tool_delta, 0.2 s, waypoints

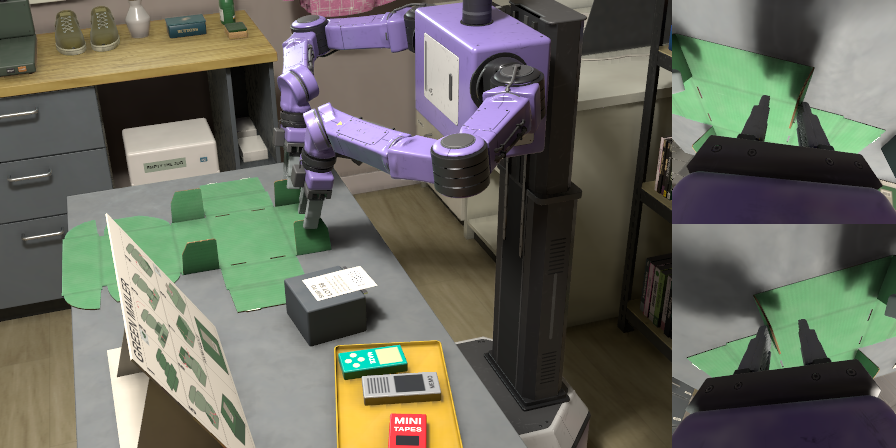R -138 850 1810, -13 97 -21, 23 -17 -96, 40. L -96 849 1638, -21 97 13, 23 17 -96, 40. Base. Camera 923, -2 47 88, 100 5 0

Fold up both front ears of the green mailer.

R495487498510500497460 L498512499490500501460 B500500500
